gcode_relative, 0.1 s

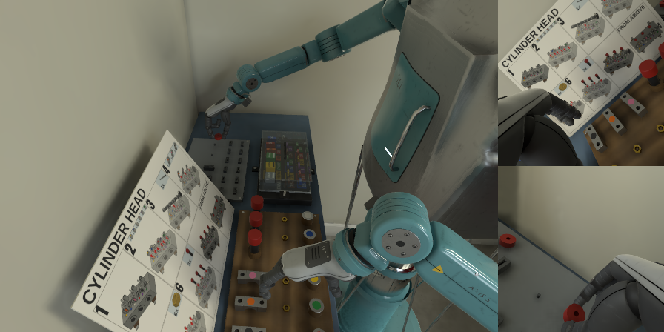R 552 -322 48, 0 17 -98, 100 0 0, 11, tips 15 28 124, 15 64 126, 6 44 69. L 306 274 147, -3 0 -100, -100 0 3, 96, tips 15 12 123, 21 -106 124, 4 -106 125. Base. Camera 374 547 647, 6 -76 -64, -100 -8 0

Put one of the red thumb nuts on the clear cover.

T1 G91 G1 X-2.8 Y-0.5 Z21.5 A0.0 B0.0 C0.0 S0.0
